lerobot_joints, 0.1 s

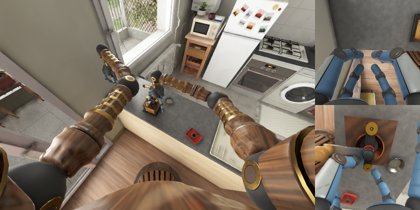R joints 23 58 -85 82 58 -90 125, 702 -19 1069, -1 1 -100, 39 -92 -1, 32, tips 0 -25 178, 138 0 164, 1 26 178, -135 0 166. L joints -21 70 76 60 -65 -91 67, 855 338 1172, 0 0 -100, 22 -98 0, 34, tips 0 27 178, 27 0 178, 0 -27 179, -27 0 179. Torso joints 634. Base. Camera 112 -3 1867, 56 -2 -83, -4 -100 0
{"right_j1.pos": 23.0, "right_j2.pos": 57.9, "right_j3.pos": -85.0, "right_j4.pos": 82.4, "right_j5.pos": 57.7, "right_j6.pos": -89.9, "right_j7.pos": 125.2, "right_grip.pos": 16, "right_thumb_x.pos": 0.0, "right_thumb_y.pos": -25.4, "right_thumb_z.pos": 178.5, "right_index_x.pos": 138.0, "right_index_y.pos": -0.3, "right_index_z.pos": 163.9, "right_middle_x.pos": 1.2, "right_middle_y.pos": 26.0, "right_middle_z.pos": 178.3, "right_ring_x.pos": -134.9, "right_ring_y.pos": 0.0, "right_ring_z.pos": 166.2, "left_j1.pos": -21.1, "left_j2.pos": 69.9, "left_j3.pos": 76.1, "left_j4.pos": 59.8, "left_j5.pos": -65.4, "left_j6.pos": -90.9, "left_j7.pos": 66.5, "left_grip.pos": 18, "left_thumb_x.pos": 0.0, "left_thumb_y.pos": 26.9, "left_thumb_z.pos": 178.4, "left_index_x.pos": 26.6, "left_index_y.pos": -0.3, "left_index_z.pos": 178.4, "left_middle_x.pos": 0.3, "left_middle_y.pos": -26.9, "left_middle_z.pos": 178.5, "left_ring_x.pos": -27.0, "left_ring_y.pos": 0.1, "left_ring_z.pos": 178.7, "t1.pos": 634.1, "forward.pos": 0.0, "left.pos": 0.0, "turn_left.pos": 0.0}

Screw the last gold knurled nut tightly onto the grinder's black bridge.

{"right_j1.pos": 23.2, "right_j2.pos": 58.3, "right_j3.pos": -84.4, "right_j4.pos": 83.4, "right_j5.pos": 58.1, "right_j6.pos": -91.0, "right_j7.pos": 125.5, "right_grip.pos": 17, "right_thumb_x.pos": 0.0, "right_thumb_y.pos": -26.2, "right_thumb_z.pos": 178.9, "right_index_x.pos": 144.6, "right_index_y.pos": -0.3, "right_index_z.pos": 159.0, "right_middle_x.pos": 0.5, "right_middle_y.pos": 26.4, "right_middle_z.pos": 178.7, "right_ring_x.pos": -145.1, "right_ring_y.pos": 0.0, "right_ring_z.pos": 158.6, "left_j1.pos": -21.1, "left_j2.pos": 69.9, "left_j3.pos": 76.1, "left_j4.pos": 59.8, "left_j5.pos": -65.4, "left_j6.pos": -90.9, "left_j7.pos": 66.5, "left_grip.pos": 18, "left_thumb_x.pos": 0.0, "left_thumb_y.pos": 27.0, "left_thumb_z.pos": 178.4, "left_index_x.pos": 26.7, "left_index_y.pos": -0.3, "left_index_z.pos": 178.3, "left_middle_x.pos": 0.4, "left_middle_y.pos": -27.6, "left_middle_z.pos": 178.6, "left_ring_x.pos": -27.7, "left_ring_y.pos": -0.1, "left_ring_z.pos": 178.6, "t1.pos": 634.2, "forward.pos": -0.1, "left.pos": -0.1, "turn_left.pos": 0.0}
